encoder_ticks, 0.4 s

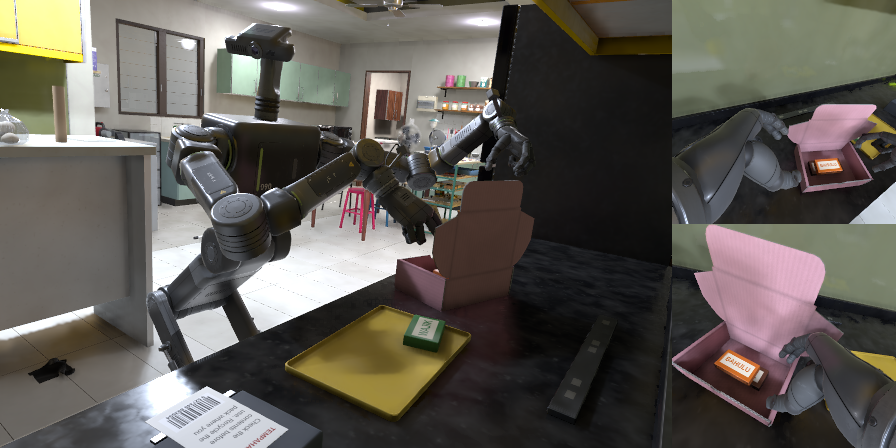R joints 75 16 -63 108 38 -89 90, 511 63 123, 6 44 -90, 99 -11 1, 63, tips 15 7 125, 25 85 126, 6 85 126, -10 41 65, -21 39 59. L joints 74 60 -23 79 97 -87 26, 537 365 282, -4 -67 -74, -100 5 0, 60, tips 15 -9 124, 24 -84 126, 6 -84 125, -10 -40 66, -21 -39 60. Torso joints 227. Base. Camera 1000 -776 371, -65 73 -23, 73 68 8
2904,2231,1333,3272,2483,1035,3075,63,15,7,125,25,85,126,6,85,126,-10,41,65,-21,39,59,2885,2725,1783,2944,3147,1054,2345,60,15,-9,124,24,-84,126,6,-84,125,-10,-40,66,-21,-39,60,227,0,0,2048

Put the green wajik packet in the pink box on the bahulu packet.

2873,2428,1405,3329,2637,1140,2865,69,15,5,125,24,88,125,6,88,125,-10,41,65,-21,39,60,2884,2725,1783,2942,3147,1055,2342,60,15,-9,124,24,-84,126,6,-84,125,-10,-40,66,-21,-39,60,227,0,0,2048
